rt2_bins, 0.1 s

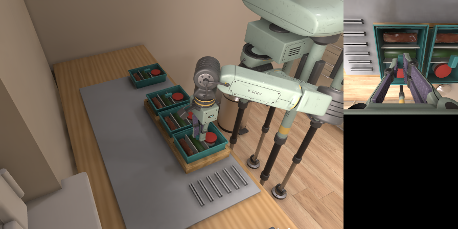R 566 159 99, -1 -2 -100, 0 -100 2, 11. Base. Camera 897 640 715, -31 -67 -67, -90 43 0

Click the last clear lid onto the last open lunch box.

0 128 128 128 128 128 128 241 128 128 128
